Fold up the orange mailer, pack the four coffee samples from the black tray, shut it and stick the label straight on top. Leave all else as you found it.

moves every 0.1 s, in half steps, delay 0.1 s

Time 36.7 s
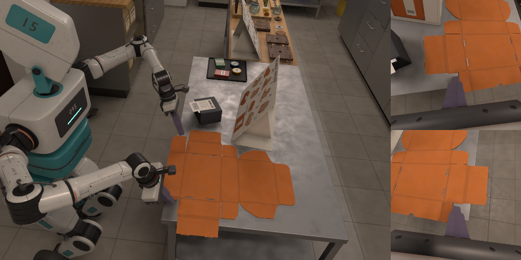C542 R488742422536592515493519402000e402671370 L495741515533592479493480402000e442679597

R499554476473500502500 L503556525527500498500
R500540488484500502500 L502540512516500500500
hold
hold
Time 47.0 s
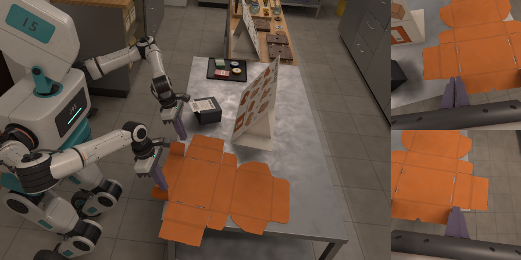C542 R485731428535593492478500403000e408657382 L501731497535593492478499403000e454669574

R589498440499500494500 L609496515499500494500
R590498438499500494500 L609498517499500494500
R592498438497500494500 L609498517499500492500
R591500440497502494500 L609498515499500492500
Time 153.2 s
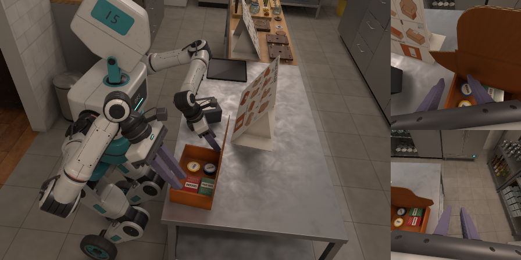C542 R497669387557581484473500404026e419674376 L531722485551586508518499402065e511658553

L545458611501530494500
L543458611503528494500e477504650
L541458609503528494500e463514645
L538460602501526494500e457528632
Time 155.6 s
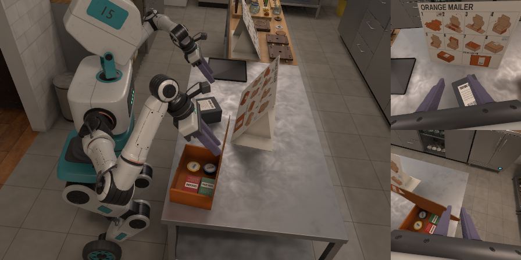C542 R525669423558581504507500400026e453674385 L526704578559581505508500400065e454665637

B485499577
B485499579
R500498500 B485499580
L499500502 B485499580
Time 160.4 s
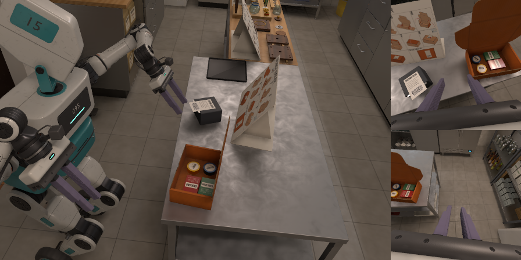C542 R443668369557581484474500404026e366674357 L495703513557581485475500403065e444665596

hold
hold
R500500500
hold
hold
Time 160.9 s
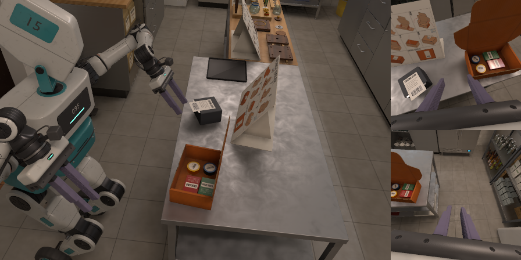C542 R443669368557581484473500404026e365674357 L495703513557581485474500403065e445665596

R513512515500500498508 L504498498493496507540
R527528533498500496500 L511498495484494515540
R541542550499498494500 L521496490476490522540
R552552564499498492500 L525494486467486529535
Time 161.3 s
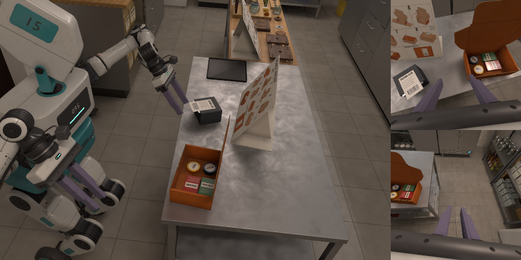C542 R447673373558580484473500404026e366675357 L497703512551584480478491403086e445666596

R559560572499498492500 L530490485458482536500
R564566581497498490500 L534488483454480542500
R568568583497498490500 L536486482453480544500
R568568583499498490500 L536484480454480542500
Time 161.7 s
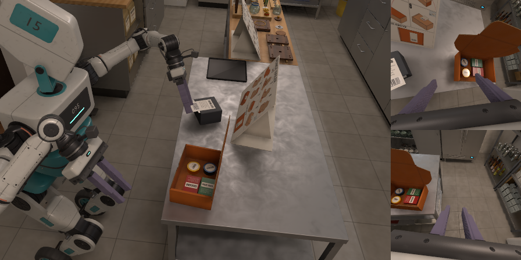C542 R460687390564575482474499403034e372678357 L504701509530586458499456410110e446670597

R566568583499496490500e560508518 L538484480454480542500
R566568585497496490500 L538482482452480541500
R568568583497498488500 L540480480452480541500
R568570583499498488500 L545478476454478542500
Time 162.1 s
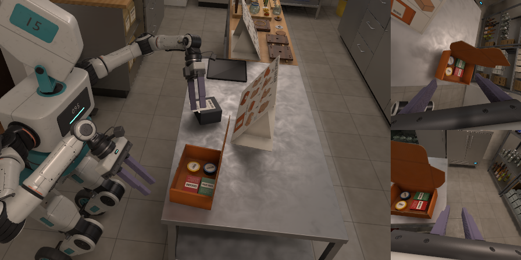C542 R475702409569570482476499403034e386680362 L512697505512572432531432433110e449675595

R566568583499498490500 L549476469454480542500
R564568579497498490500 L556472463454480542500
R557572568497498490500 L558474462458482538500
R545574553499498492500e544536539 L554476461465484531500
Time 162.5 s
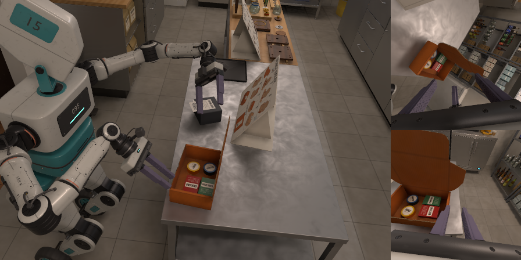C542 R490718427575564482477500403034e404687371 L524691497504547412562430466110e455682588

R525562529e520528518 L541482468476488522500
R509544509 L528488479484492515500
R502522498 L513494489
L504498498498498502500
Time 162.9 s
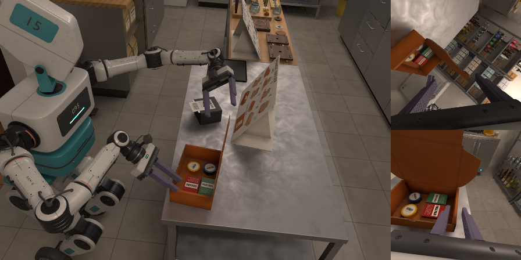C542 R494730433577562482478500402034e411694377 L532688491505532405575436482110e460685579

hold
hold
hold
hold
R500506500 L501504490
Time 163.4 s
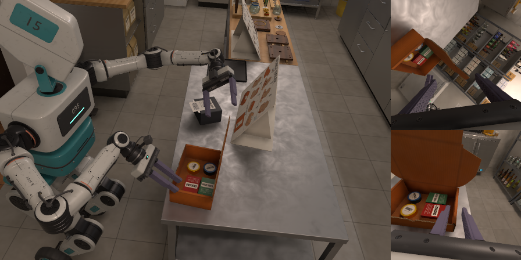C542 R495730432577562483478500402034e410694377 L532688491505531405575436483110e460685579

R498514500 L502508476
R498522500 L504512460500500498500
R498526500 L505514450
R498528502 L505516446
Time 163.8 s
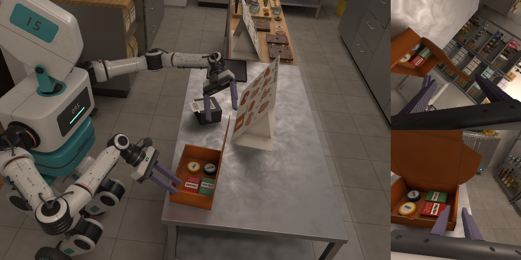C542 R494733432577562482478500403034e410696377 L533689485505531405574436483110e461686577

R500526502500502498500 L507518450
R500520502 L506514462
R498514500 L502508476
L501502488
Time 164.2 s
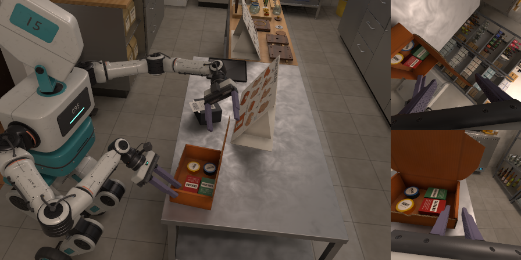C542 R494738433577561482477500403034e410699377 L534693475505531405574436483110e463687570

hold
hold
hold
R500504500500500502466 L500500500500502500460
L500500500500502500460
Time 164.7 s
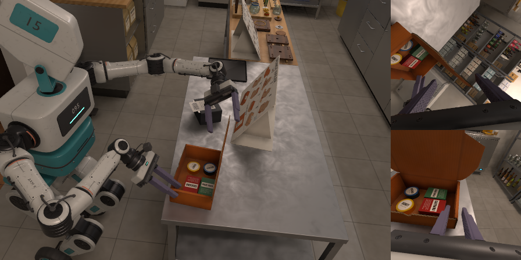C542 R494738433577561482477500403034e410699377 L534693474505531405574435483110e463687569

L500500500498500500460
R498504500 L500500500500500500460
L502500500500500500460
L500500500500500500460
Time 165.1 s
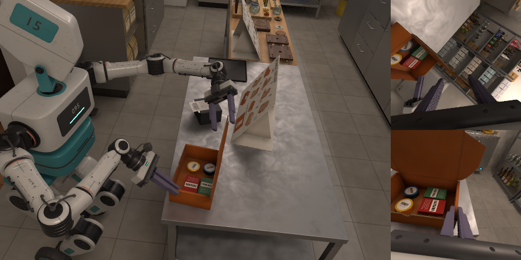C542 R494739433577561482477500403009e410699377 L534693474505531405574435482070e463687569

L500500500500500500460
L500500500500500500460
L500500500500500500460
L500502500500500500469
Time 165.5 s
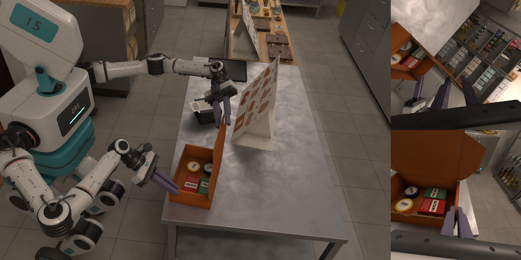C542 R494739433577561482477500403008e410699377 L534693474505531405574435482031e464687569

L500500500
hold
R498502500500498502500
R498504500
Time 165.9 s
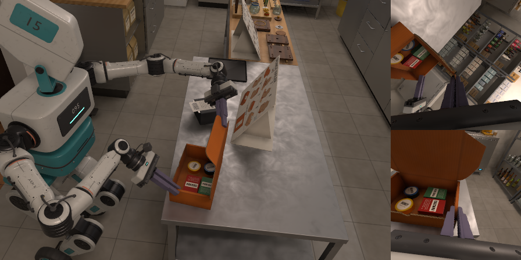C542 R494738433578560482476501403008e410699377 L534693474504532405575436482002e464687568

L502496500497498494500
L502498500495500487500
L502502502492500477500
L500504502489500465500e490522541
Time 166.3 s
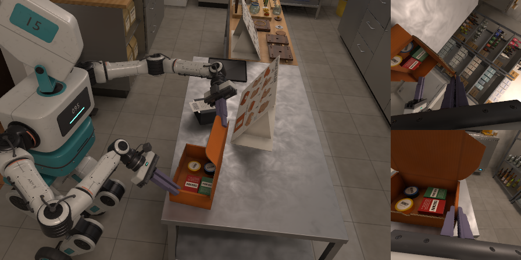C542 R494738433578560482477501403008e410699377 L534694474506530405571432483002e463688569

L498504502488500457500
L498506502489500453500
L500508500487500450500
L506510501487500450500
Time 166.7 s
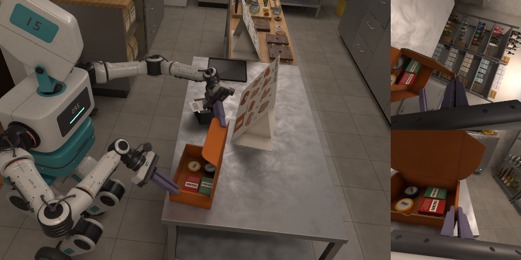C542 R494739433577561482477500403008e410699377 L533695474514519403545411489002e461694578

L512510497487498450500
L519512496489498451500
L523514494489498453500
L525516494489498453500
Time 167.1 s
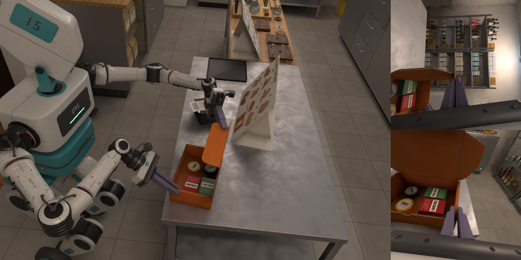C542 R494739433577561482476500403008e410699377 L536697474518504402509400498002e459705578

L506512499491498467500
L473504507499498494500
L440502514505498515500
L416506520506500523500
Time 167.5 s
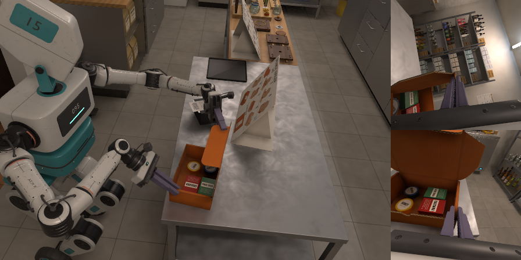C542 R494739433577561482477500403008e410699377 L534698475519497402493400502002e458711577

L403518520504502519500
L403532520503504510500
L412544517502504502500
L424550514500506498500
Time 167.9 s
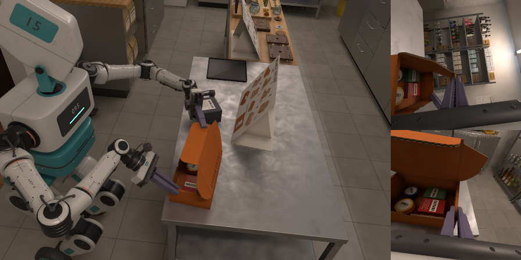C542 R494739433577561482477500403008e410699377 L514701479521501402503400500002e447711595

L441548510500506496500
L457536506500506496500
L474524503
hold
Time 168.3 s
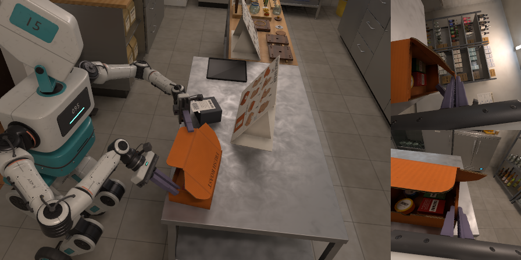C542 R494739433577561482478500403008e410699377 L504709482521499402499400500002e439715603

hold
hold
L494502497
R500500500500500500500
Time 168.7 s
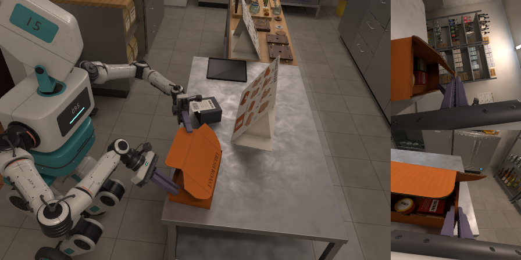C542 R494739433577561482478500403008e410699377 L503710482521500402499400500002e438716603

hold
L496502498500504500500
hold
R502500500500500500540 L496502498500504500540
R502500500500500500540 L496500498500504500540
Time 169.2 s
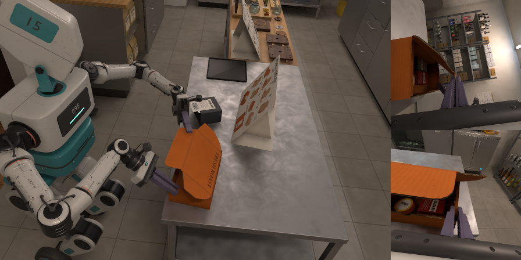C542 R494739433577561482477500403008e410699377 L503710482521500402499400500002e438716603

R502500500500500500540 L496500498500504502540
R502500500500500500540 L496500498500504502540
R502500500500500500540 L500500500500502500527
R500500500500500500523
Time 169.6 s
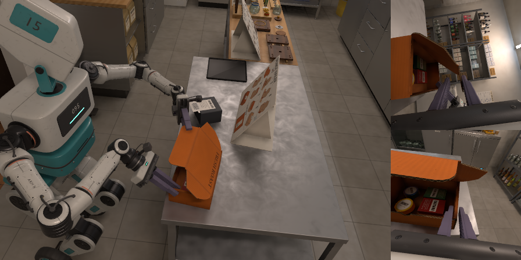C542 R494739433577561482477500403027e410699377 L503710482519500402500400500042e438716603

hold
hold
R498498500 L501500506
R492492499 L500498520502500502500
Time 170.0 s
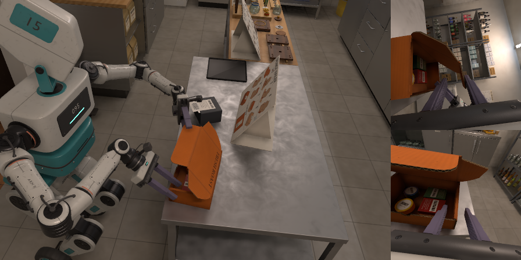C542 R494739433577561482478500403050e410699377 L502710482519500402500400500050e438716603

R482482500500500502500 L498494538502500504500
R470470501502500504500 L496486560501500506500
R462458502501500506500 L497482570508506497500
R453450503499500506500 L502472560519518474500
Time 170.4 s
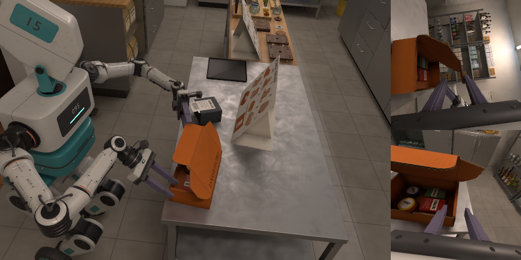C542 R490735433576563483478500403050e409697376 L502709490519501402503400499050e434713608

R458444498497492506500 L508468545527528452500
R475440485491476507500 L511468535530532443500
R495440473485460507500 L511468529530534441500
R511446467483448506500 L513470527530532441500
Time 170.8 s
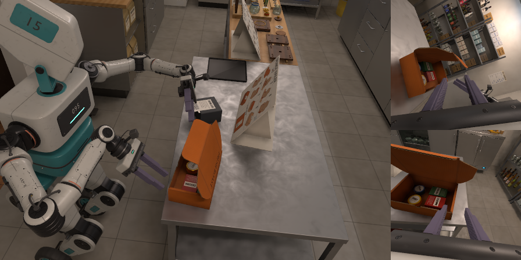C542 R481722432574566487486496401050e405690371 L503702501504516401471406484050e438707606

R522452462481444504500 L515472528530532441500
R526452460480444502500 L518478524532532443500
R530456463480442502500 L523486514532532443500
R533460469480442502500 L528496503532532441500
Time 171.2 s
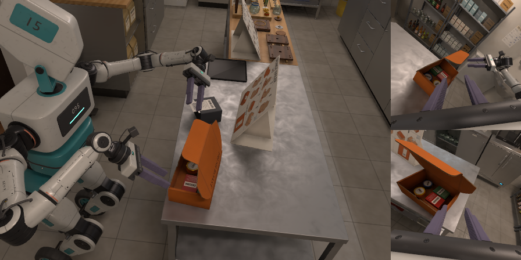C542 R485711424573568508527482405050e390686363 L507696507492540409428434477050e449699597

R537468474479442504500 L535504491532532441500
R542474480478442504500 L542512482534532443500
R550482485478444504500 L547518477534532443500
R556488487478444504500 L549520475534530441500
